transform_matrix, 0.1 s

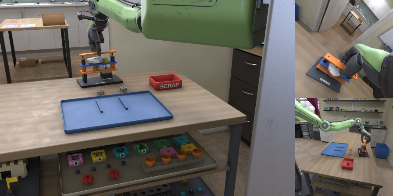R 683 -448 990, -5 -8 -100, 84 -54 0, 18, tips 15 29 124, 23 62 126, 6 62 125, -11 43 56. Base. Camera -135 445 1245, 51 -78 -36, -84 -54 -1
matrix: 0.534 0.844 -0.048 0.683 0.840 -0.536 -0.082 -0.448 -0.095 0.004 -0.995 0.990; gripper: 0.018; thumb: 0.015 0.029 0.124; index: 0.023 0.062 0.126; middle: 0.006 0.062 0.125; ring: -0.011 0.043 0.056
base: 0.000 0.000 0.000

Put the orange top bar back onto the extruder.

matrix: 0.533 0.845 -0.046 0.682 0.841 -0.534 -0.080 -0.448 -0.092 0.004 -0.996 0.988; gripper: 0.003; thumb: 0.016 0.041 0.121; index: 0.023 0.057 0.124; middle: 0.006 0.055 0.122
